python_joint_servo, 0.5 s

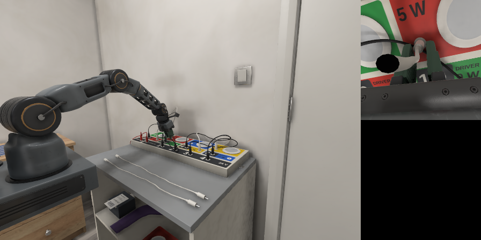R joints -11 64 60 -10 34 23, 720 105 850, 39 -3 -92, -8 -100 -1, 19. Torso joints 512. Base. Camera -15 -639 1140, 74 65 -18, 66 -75 -3
arm.servo_j([-0.185, 1.118, 1.042, -0.173, 0.597, 0.394])
arm.gripper.move(0.019)
torso.move(0.512)
base.move(0.000, 0.000, 0.000)

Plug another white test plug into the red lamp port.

arm.servo_j([-0.184, 1.132, 1.005, -0.153, 0.647, 0.374])
arm.gripper.move(0.000)
